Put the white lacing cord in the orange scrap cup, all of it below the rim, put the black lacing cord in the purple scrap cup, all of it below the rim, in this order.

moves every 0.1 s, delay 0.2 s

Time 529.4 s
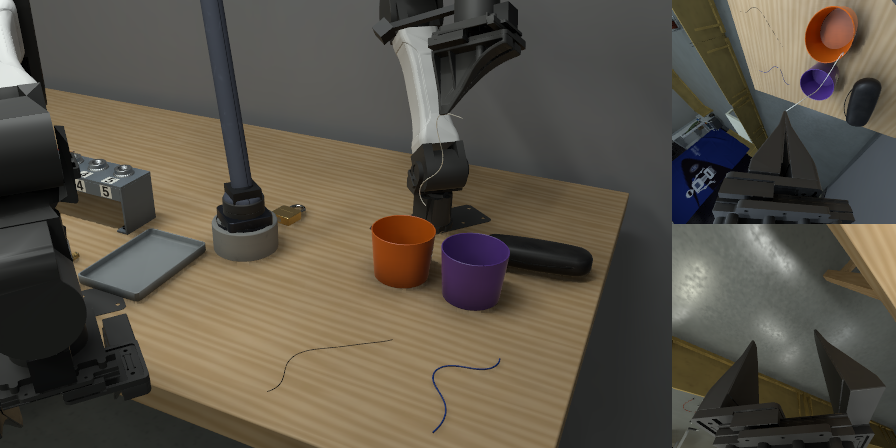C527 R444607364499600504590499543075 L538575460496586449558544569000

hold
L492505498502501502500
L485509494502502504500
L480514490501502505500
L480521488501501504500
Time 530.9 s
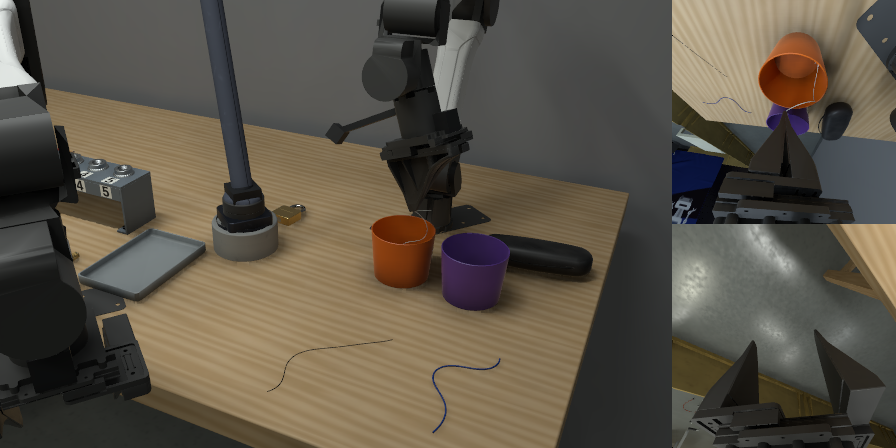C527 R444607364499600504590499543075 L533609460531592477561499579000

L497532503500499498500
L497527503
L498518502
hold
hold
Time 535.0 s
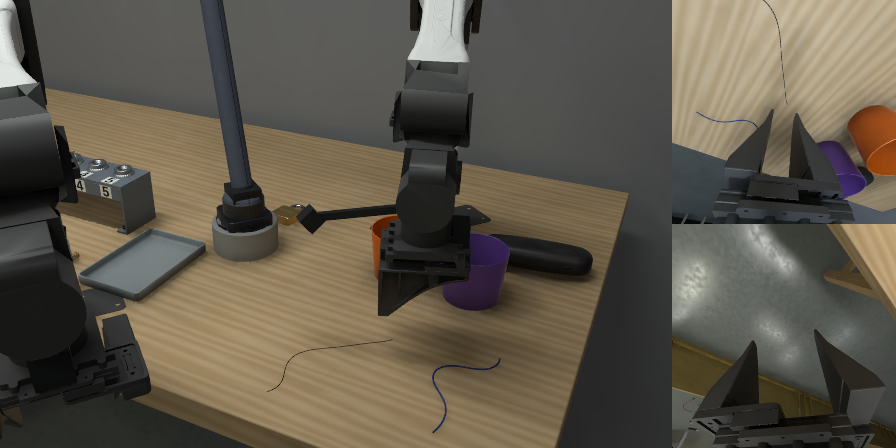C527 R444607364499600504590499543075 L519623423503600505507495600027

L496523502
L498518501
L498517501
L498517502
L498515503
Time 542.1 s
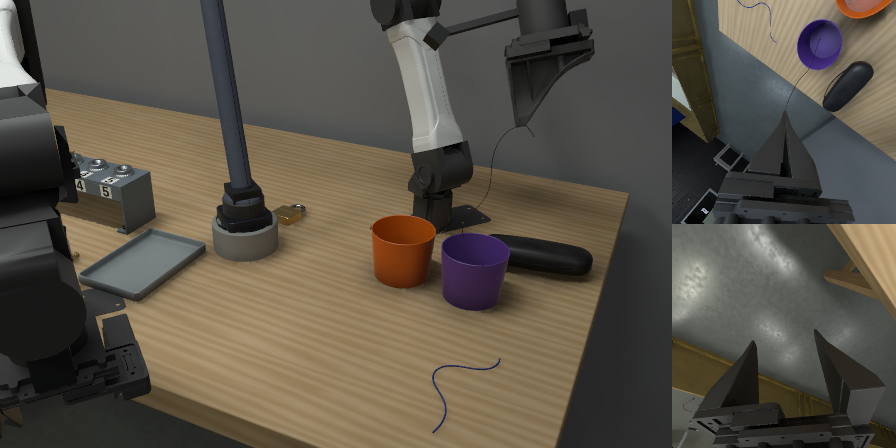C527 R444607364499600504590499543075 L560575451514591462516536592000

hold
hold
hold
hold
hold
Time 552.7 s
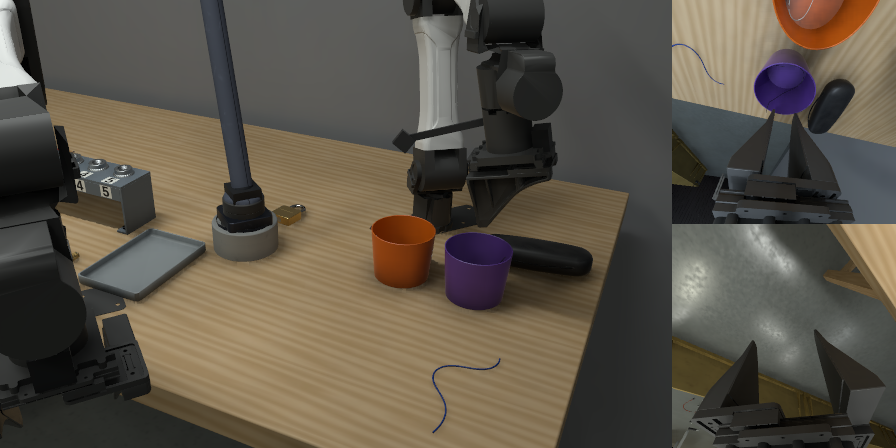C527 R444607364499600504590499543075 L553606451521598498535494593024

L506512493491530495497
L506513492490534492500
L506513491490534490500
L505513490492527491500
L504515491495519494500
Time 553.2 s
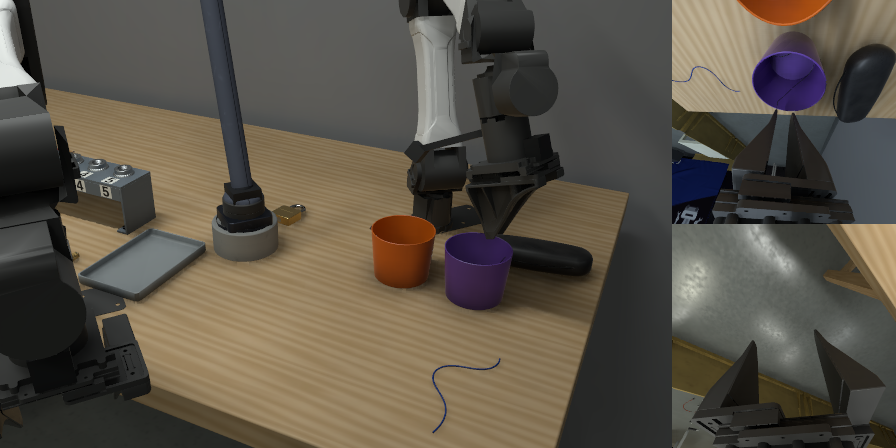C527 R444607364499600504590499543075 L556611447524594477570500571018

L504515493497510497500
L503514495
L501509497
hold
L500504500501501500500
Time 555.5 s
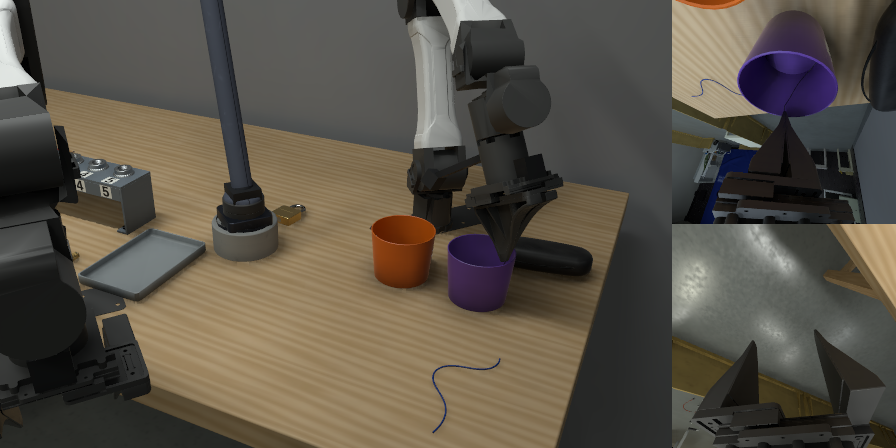C527 R444607364499600504590499543075 L558617442525590464584499554000

L492514502494520499500
L493518499493521500500
L493519498493520500500
L495518498494518500500
L497516499495515500500
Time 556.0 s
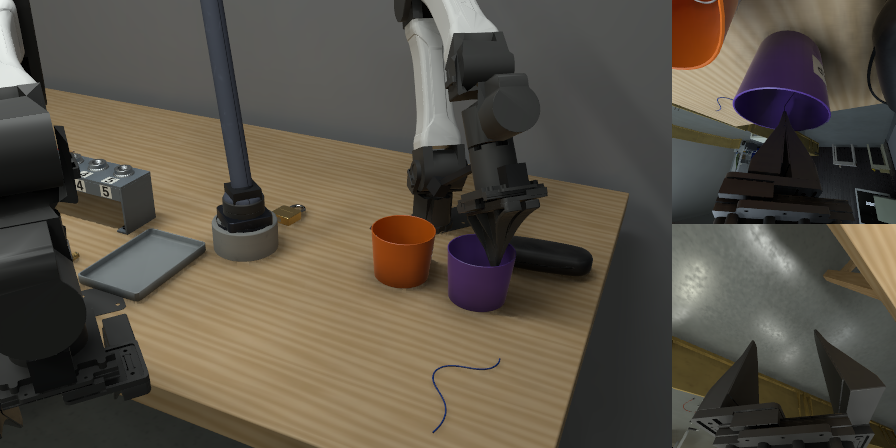C527 R444607364499600504590499543075 L555622443514587453595500530000

L499511500
hold
L500501500499502500500
hold
hold
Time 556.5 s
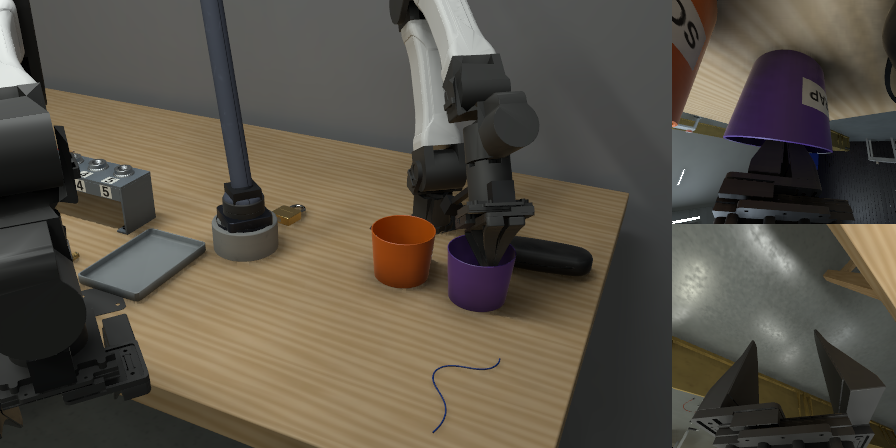C527 R444607364499600504590499543075 L554628443507585448599501515000

L500501500499500500513
hold
hold
hold
L500500501
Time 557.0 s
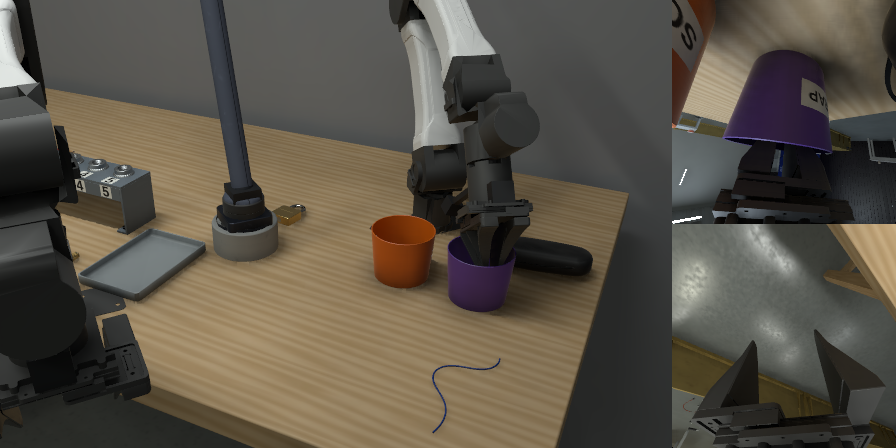C527 R444607364499600504590499543075 L554628443506585447599501514013

L499498504501501500500
L499495507502501500500
L498489510505500500500
L498481509506500500503
L499472506508500500500
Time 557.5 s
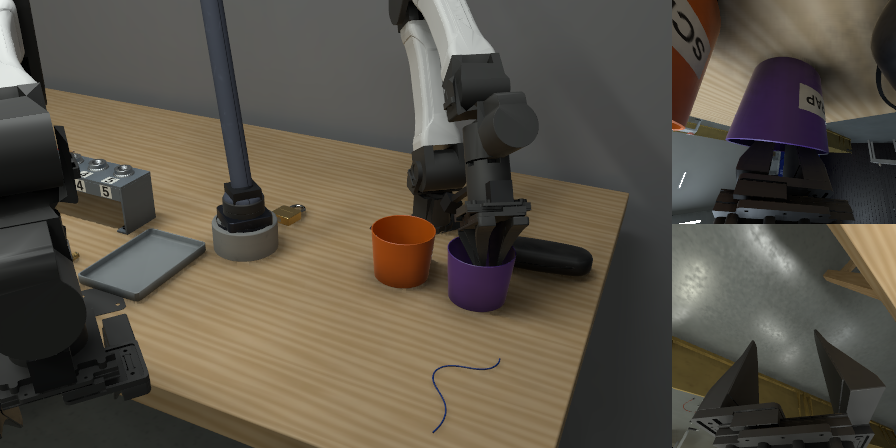C527 R444607364499600504590499543075 L553628445506586450599501514013

L499466504511500501504
L499461500515500501500
L500459497519500501500
L501464495518500501500
L501471495514500501500
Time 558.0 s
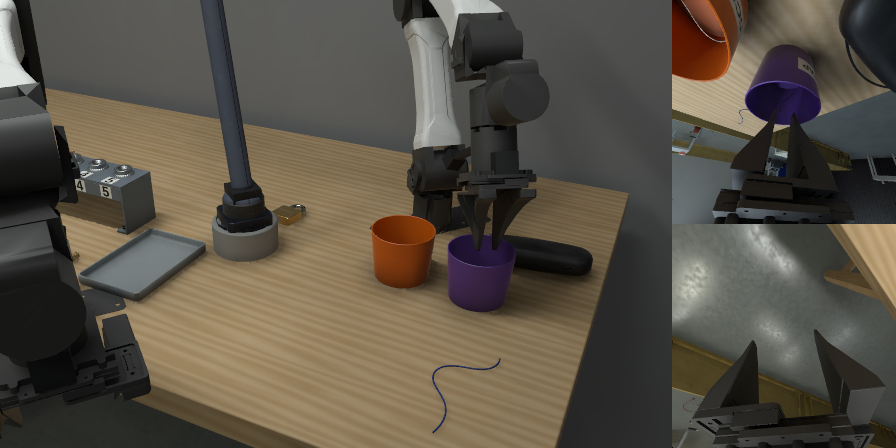C527 R444607364499600504590499543075 L553612448504595470599500513020

L501483497508499501500
L500492498504499500503
hold
hold
hold
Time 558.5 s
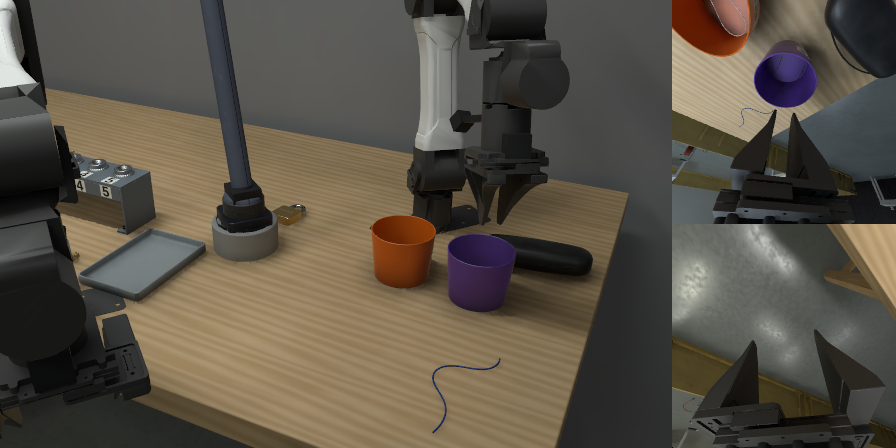C527 R444607364499600504590499543075 L553605447503598483599499513020

hold
hold
hold
hold
L500491497501500500512
L501483495502500500539
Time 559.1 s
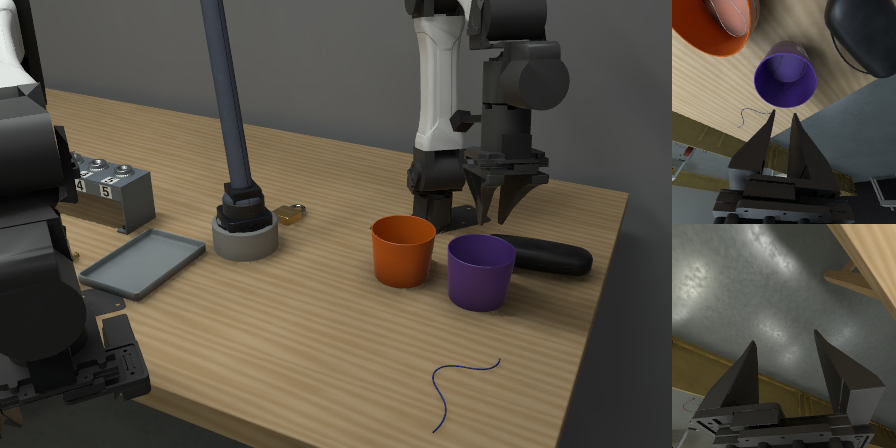C527 R444607364499600504590499543075 L553605447503598483599499513023

L501471493503500499500
L501464493504500499518
L500466494504500499500
L500474495504499499500
L500485497
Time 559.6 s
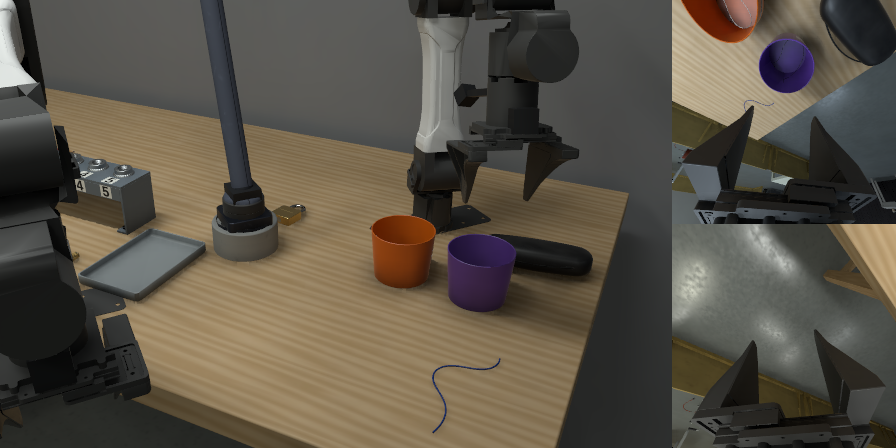C527 R444607364499600504590499543075 L554594445503599486599499513075

hold
hold
hold
hold
hold
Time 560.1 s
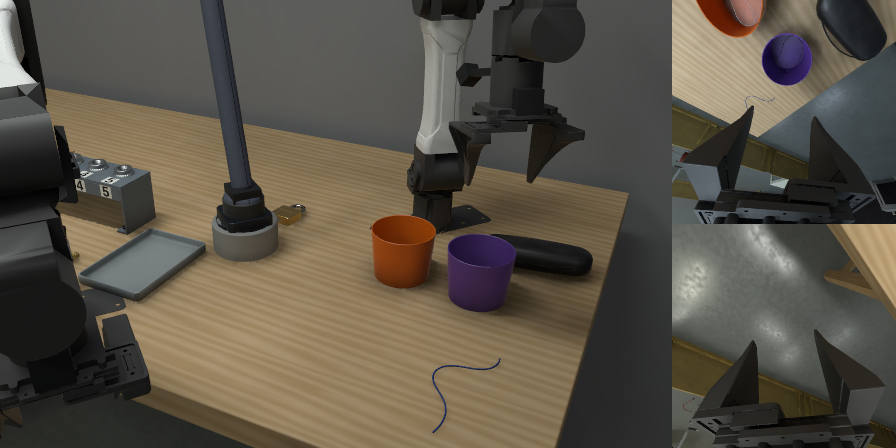C527 R444607364499600504590499543075 L554589444504599489599498513075

hold
hold
hold
hold
hold
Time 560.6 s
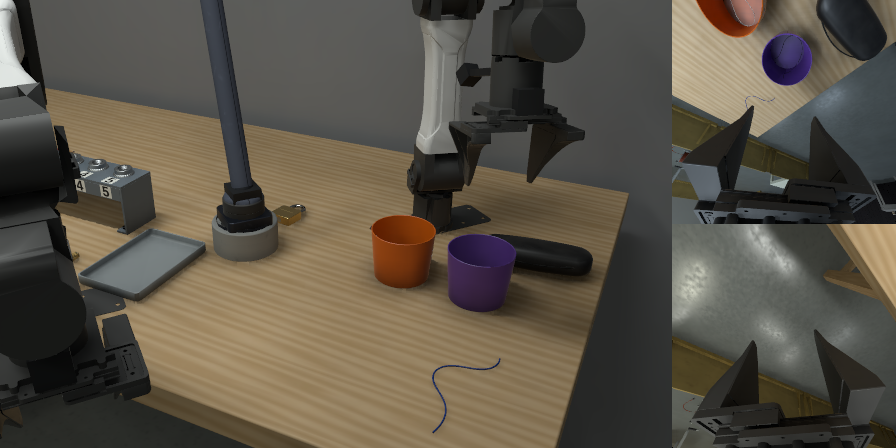C527 R444607364499600504590499543075 L554589444504599489599498513075

hold
hold
hold
hold
hold
hold
hold
hold
hold
hold
L500499499
done
